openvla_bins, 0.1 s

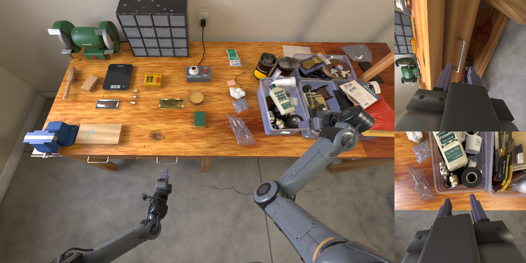R 489 -35 727, -6 1 100, 99 -13 6, 45. L -174 237 904, 0 -53 85, 0 85 53, 40. Base. Head -8 67. Camera 1020, 0 -39 -92

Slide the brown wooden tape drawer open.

128 128 128 128 128 128 123 126 122 141 128 128 128 109 128 128 128 128 128
